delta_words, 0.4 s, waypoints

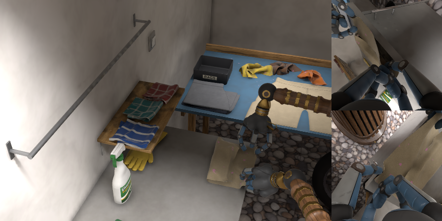R 378 1275 1434, -21 94 -27, -94 -12 32, 38, tips 0 -30 175, -25 0 113, 0 27 179, 16 0 147. L 323 1266 1230, -47 63 62, 66 72 -23, 0, tips 0 3 174, -25 0 113, -1 -15 180, 16 0 147. Base. Camera 2206, -1 59 81, 100 1 0

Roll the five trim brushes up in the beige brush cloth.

R right 3 tipright 1t500500500i499500501m500499500r504500496 L right 0 tipaway 0t500498499i499500501m501511494r504500496
